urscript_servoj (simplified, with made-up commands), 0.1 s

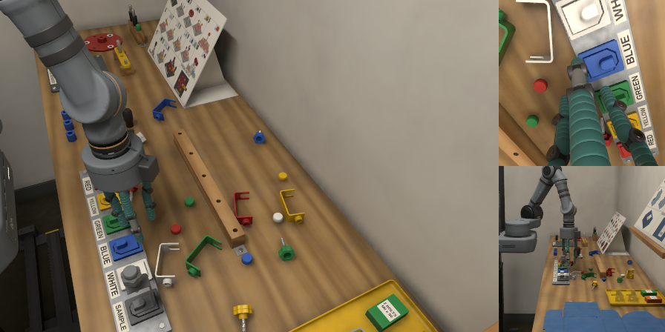R joints -64 100 23 136 -10 20 34, 349 -27 66, 3 -5 -100, -94 -33 -1, 50. Torso joints 787. Base. Camera 318 -529 672, 36 63 -69, 89 -46 4
servoj([-1.1215, 1.7469, 0.4010, 2.3739, -0.1674, 0.3565, 0.5902])
rq_move(156)
set_torso([0.787])
set_base([0.000, 0.000, 0.0000])

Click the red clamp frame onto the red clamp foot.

servoj([-1.1536, 1.7251, 0.4173, 2.3168, -0.1885, 0.3804, 0.1793])
set_base([0.000, 0.000, -0.0001])
